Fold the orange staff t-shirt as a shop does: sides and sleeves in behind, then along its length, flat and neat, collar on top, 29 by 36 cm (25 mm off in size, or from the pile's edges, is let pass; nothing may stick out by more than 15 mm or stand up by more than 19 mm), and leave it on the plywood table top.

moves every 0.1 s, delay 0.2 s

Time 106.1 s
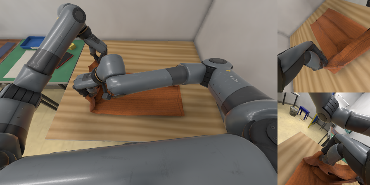C560 R445606311475597502403475505000t516532624i524548624m506548625r487547621e569575315 L448605364475597501403475503000t514458622i523455623m506449625r487453621e406578290

R506500499500500500500
hold
hold
hold
hold
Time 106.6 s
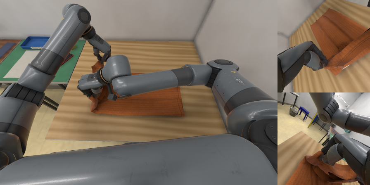C560 R449606311475597501403475506000t516532624i524548624m506548625r487547621e574575314 L452605364474597501403474503000t514458622i523455623m506449625r487453621e408578291

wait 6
R500500500500501501500
hold
R500499500500500500500
hold
hold
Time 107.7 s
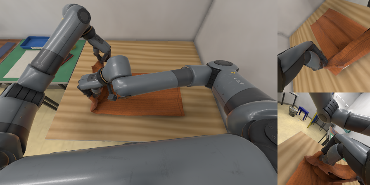C560 R449606311474597502404474506000t516532624i524548624m506548625r487547621e574576314 L452606364475597501403475503000t514458622i523455623m506449625r487453621e408578291

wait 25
B500500499
R499500500 L499500500500499500500 B499500497
L498500500 B499500495
R498500500500499500500 L497499500 B498500493
R497500500 L496499501 B498500491
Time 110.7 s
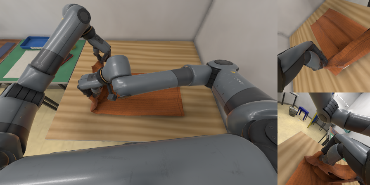C560 R449606311474597502404474506000t516532624i524548624m506548625r487547621e573575314 L451606364475597500403475502000t514458622i523455623m506449625r487453621e408578291

R496500500500499500500 L495500500500499500500 B498500490
R496499500500498500500 L493500500500498500500 B497500489
R494500499500498500500 L490500500500498500500 B496500488
R493500499500498500500 L488500499500498500500 B496500486
R492499499500498500500 L487500498500497500500 B496500485
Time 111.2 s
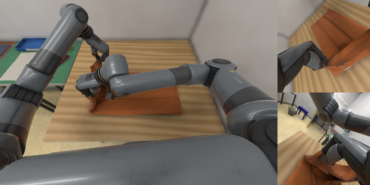C560 R447606311475597501403475504000t516532624i524548624m506548625r487547621e572574314 L449605364475597500403475501000t514458622i523455623m506449625r487453621e407578290

R491499499500498500500 L487500499500497500500 B496500483
R491500498500497500500 L485500499500497500500 B496500482
R490500497500496500500 L484500498500497501500 B495500481
R489500497500497500500 L483500497500496501500 B494500480
R489500497500497500500 L481499496500496500500 B494500479
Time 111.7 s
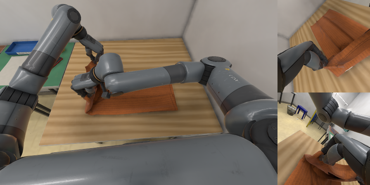C560 R442606311475597500403475499000t516532624i524548624m506548625r487547621e567573316 L441606364475597499403475496000t514458622i523455623m506449625r487453621e403578287

R488499496500496501500 L480499496500496500500 B494500479
R487499496500496501500 L480500496500496500500 B494500478
R487500496500496500500 L479500495500496500500 B494500477
R487500496500495500500 L478500495500496500500 B494500477
R487500495500495500500 L478500494500495500500 B494500477
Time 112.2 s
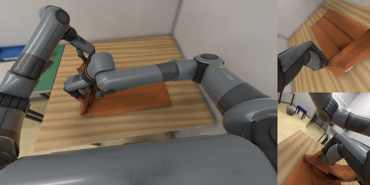C560 R435606309474597498404474493000t516532624i524548624m506548625r487547621e560572318 L431606362475597497404474488000t514458622i523455623m506449625r487453621e399578283

R486500494500496500500 L477500493500495500500 B494500476
R486499494500496500500 L477500493500495500500 B494500475
R486499494500495500500 L478500493500495500500 B493500476
R486500494500495500500 L478500492500496500500 B493500476
R486500493500496500500 L477499490500496500500 B494500477
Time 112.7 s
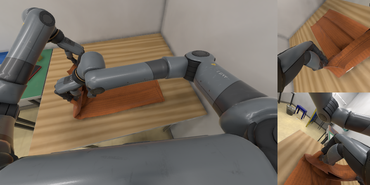C560 R428606306475597496405474484000t516532624i524548624m506548625r487547621e552569319 L418605359475597495405475480000t514458622i523455623m506449625r487453621e393578277

R486500492500496500500 L477500490500495500500 B494500477
R486499493500495501500 L477501491500495500500 B494500477
R487499493500495501500 L479500491500495500500 B494500477
R488499492500496500500 L480499490499495501500 B494500478
R488500492500496500500 L480500489499495501500 B494500480
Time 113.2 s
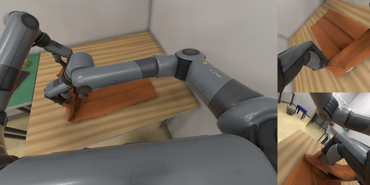C560 R420606302475597493407474475000t516532624i524548624m506548625r487547621e543567318 L406606354476597493407475472000t514458622i523455623m506449625r487453621e388577269

R488500492500496500500 L480500489500496500500 B495500481
R489500491500496500500 L481500489500496500500 B495500482
R489500492500496500500 L482500490500496500500 B495500482
R491500493500496500500 L484500490500496500500 B496500483
R492499493501497500500e489495498 L485500490500497500500 B496500485
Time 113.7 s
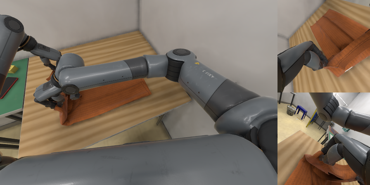C560 R413606298476597491409474467000t516532624i524548624m506548625r487547621e535566316 L395606348476597490411474464000t514458622i523455623m506449625r487453621e385576262

R491499493501497500500e490494498 L486500491500497500500 B496500487
R492500493500497500500 L487500491500497500500 B497500488
R493500493500497500500 L488499491500497500500 B497500489
R494500495500498500500 L489499492500497500500 B497500491
R495499495500498500500 L491500493 B498500492
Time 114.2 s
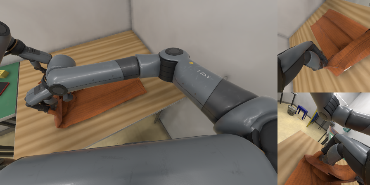C560 R408606294477597490411475461000t516532624i524548624m506548625r487547621e529564315 L386605342477597489413474458000t514458622i523455623m506449625r487453621e382576256

R496499494500498500500 L493500494500498500500 B499500494
R496500496 L494501495 B499500495
R497500497500499500500 L495500495500499500500
R498500496 L496499495500499500500
R498499497500499500500 L497500496
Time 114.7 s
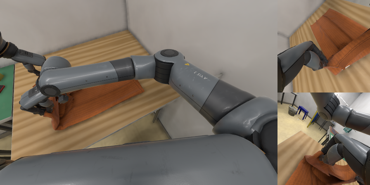C560 R405606291477597489413475458000t516532624i524548624m506548625r487547621e525564313 L382605339478597488415475454000t514458622i523455623m506449625r487453621e381575252

R499499498 L497500498500499500500
hold
hold
hold
hold
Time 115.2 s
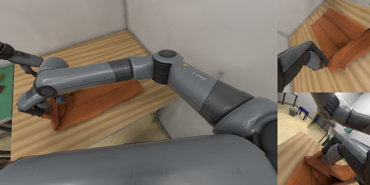C560 R404606290477597489413475457000t516532624i524548624m506548625r487547621e524564313 L380605337478597488415475453000t514458622i523455623m506449625r487453621e380575251

Re500504499
Re500518494
Re499529488
R500499500e497533483
Re495531481
Re495529479
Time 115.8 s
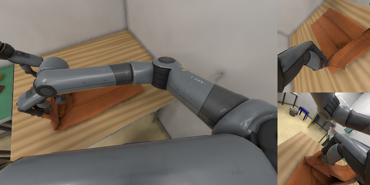C560 R404606290477597489414475457000t516532624i524548624m506548625r487547621e524571310 L380605337478597488415475453000t514458622i523455623m506449625r487453621e380575251

R500500501e493527477
Re494521480
hold
hold
hold
